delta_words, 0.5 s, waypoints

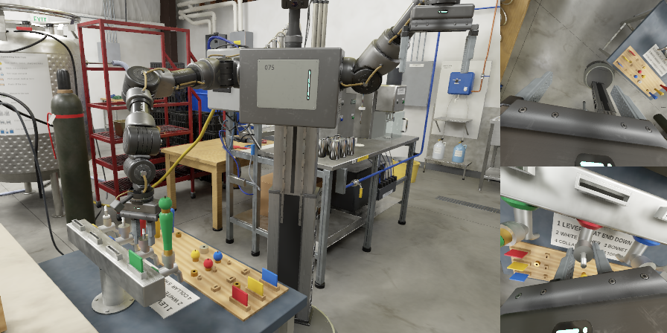R -293 463 894, 0 100 0, -97 0 26, 33. L 392 -16 773, 0 100 0, -95 0 31, 110. Base. Camera 655, 0 26 97, 100 -1 0

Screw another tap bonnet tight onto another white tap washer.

R up 1 near 1 ccw 64 close 9 L right 0 B500500500
